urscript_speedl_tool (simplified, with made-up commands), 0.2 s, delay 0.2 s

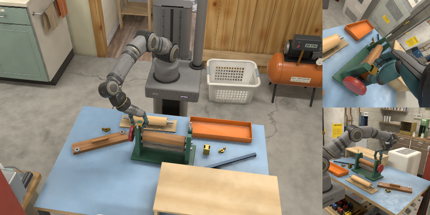R -99 990 959, 0 100 0, 98 0 -20, 24, tips 13 22 104, 20 59 105, 5 58 106. Base. Camera 2024, 0 68 73, 100 0 0

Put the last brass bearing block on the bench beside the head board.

speedl(in_tool([-0.015, -0.033, -0.192, 0.01, -0.01, 0.39]), a=5)
rq_move(224)
set_thumb([0.000, 0.000, 0.000])
set_index([0.000, 0.000, 0.000])
set_middle([0.000, 0.000, 0.000])
set_base([0.000, 0.000, 0.00])
